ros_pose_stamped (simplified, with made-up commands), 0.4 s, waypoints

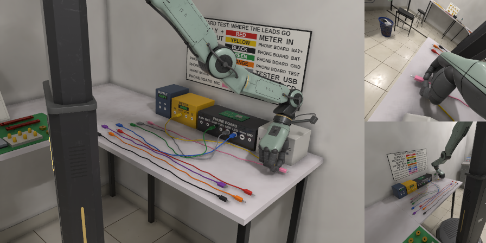R 554 -98 11, 7 -7 -99, -91 -40 -4, 0, tips 22 44 129, 25 63 131, 8 52 82, -13 49 73. Base. Camera -195 -1003 643, 36 85 -38, 93 -38 3
pose: {position: {x: 0.5544, y: -0.0978, z: 0.0115}, orientation: {x: 0.836, y: -0.546, z: 0.050, w: 0.008}}
gripper: {position: 0.0000}
thumb: {thumb_x: 0.0218, thumb_y: 0.0439, thumb_z: 0.1285}
index: {index_x: 0.0252, index_y: 0.0627, index_z: 0.1309}
middle: {middle_x: 0.0083, middle_y: 0.0523, middle_z: 0.0823}
ring: {ring_x: -0.0133, ring_y: 0.0487, ring_z: 0.0732}
base: {forward: 0.0000, left: 0.0000, turn_left: 0.000}

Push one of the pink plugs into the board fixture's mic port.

pose: {position: {x: 0.5455, y: -0.0931, z: 0.0431}, orientation: {x: 0.873, y: -0.483, z: 0.063, w: 0.003}}
thumb: {thumb_x: 0.0224, thumb_y: 0.0488, thumb_z: 0.1265}
index: {index_x: 0.0260, index_y: 0.0586, index_z: 0.1284}
middle: {middle_x: 0.0082, middle_y: 0.0521, middle_z: 0.0811}
ring: {ring_x: -0.0133, ring_y: 0.0497, ring_z: 0.0720}
base: {forward: 0.0003, left: 0.0000, turn_left: -0.001}
